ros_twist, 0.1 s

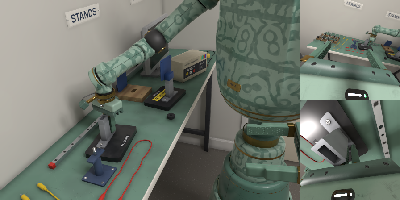R 496 -234 35, 0 0 -100, 47 -88 0, 10. L 344 292 257, 74 -67 -12, -67 -74 -2, 110. Base. Camera 645 570 567, -32 -82 -47, -92 39 -7

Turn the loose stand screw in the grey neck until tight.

right_twist: {linear: {x: 0.000, y: 0.000, z: 0.000}, angular: {x: 0.00, y: 0.01, z: -0.03}}
right_gripper: {position: 0.000}
left_twist: {linear: {x: 0.000, y: 0.000, z: 0.000}, angular: {x: 0.00, y: 0.00, z: 0.00}}
left_gripper: {position: 0.110}
cmd_vel: {linear: {x: 0.000, y: 0.000}, angular: {z: 0.00}}
